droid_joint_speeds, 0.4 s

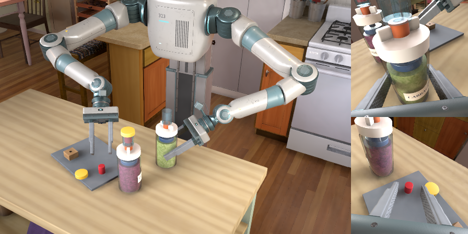R joints 75 30 -96 102 -153 48 67, 748 -19 78, 69 39 -61, 49 -87 0, 52. L joints 62 61 -90 114 40 -13 -151, 630 179 65, 57 -67 -47, -76 -65 0, 79. Torso joints 753. Base. Camera 1688 635 887, -80 -31 -51, -38 92 3

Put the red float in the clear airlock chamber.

[-0.05, -0.09, 0.00, -0.20, -0.02, -0.12, -0.03, 0.60, 0.00, 0.00, 0.00, 0.00, 0.00, 0.00, 0.00, 0.41, 0.000, 0.000, 0.000, 0.000]
